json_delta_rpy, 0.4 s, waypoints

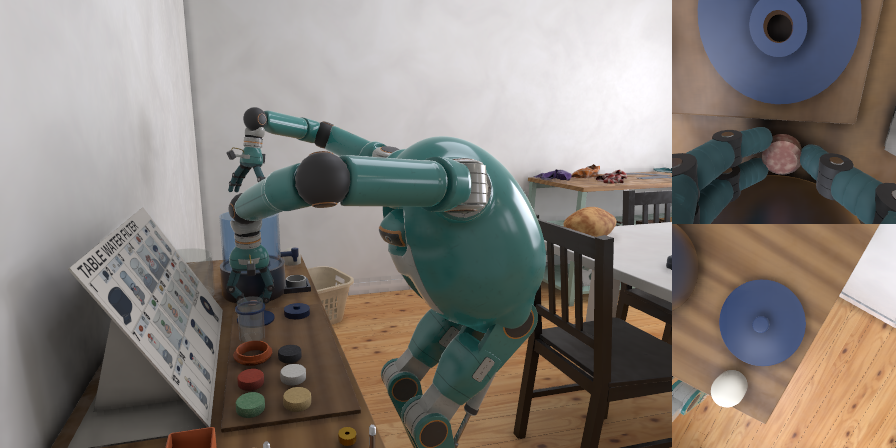R 518 -324 222, 14 9 -99, 53 -85 0, 126, tips 0 -94 133, 12 93 135, -12 93 134. L 524 57 22, 0 -11 -99, 100 -1 0, 19, tips 0 19 145, 12 -16 146, -12 -18 147. Base. Camera 515 1054 438, -19 -95 -23, -98 20 -2

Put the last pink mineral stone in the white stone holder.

{"right": {"position": {"x": -0.1, "y": 0.0, "z": 0.1}, "thumb": {"thumb_x": 0.0, "thumb_y": -0.2, "thumb_z": -0.2}, "index": {"index_x": 0.0, "index_y": 0.3, "index_z": -0.2}, "middle": {"middle_x": 0.0, "middle_y": -0.5, "middle_z": 0.3}}, "left": {"position": {"x": 0.9, "y": -2.0, "z": 152.2}, "rotation": {"roll": -0.2, "pitch": -0.2, "yaw": -1.7}, "grip": 0.03, "thumb": {"thumb_x": 0.0, "thumb_y": -7.3, "thumb_z": -2.9}, "index": {"index_x": 0.0, "index_y": 4.1, "index_z": -1.2}, "middle": {"middle_x": 0.0, "middle_y": 6.7, "middle_z": -2.2}}}
